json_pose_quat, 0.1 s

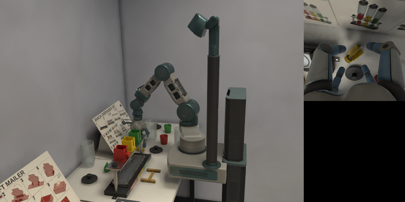R 442 -202 61, 0 0 -100, -61 -79 0, 72, tips 0 -46 158, 58 0 158, 0 45 158, -58 0 158. Base. Camera -183 1470 851, 29 -92 -28, -96 -29 -4
{"arm": {"position": [0.442, -0.202, 0.061], "rotation": [0.001, 0.947, -0.321, 0.000], "gripper": 0.072, "thumb": [0.000, -0.046, 0.158], "index": [0.058, 0.000, 0.158], "middle": [0.000, 0.045, 0.158], "ring": [-0.058, 0.000, 0.158]}, "base": [0.000, 0.000, 0.000]}

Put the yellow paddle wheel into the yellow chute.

{"arm": {"position": [0.442, -0.202, 0.046], "rotation": [0.001, 0.947, -0.321, 0.001], "thumb": [0.000, -0.045, 0.157], "middle": [0.000, 0.045, 0.157], "ring": [-0.059, 0.000, 0.158]}}
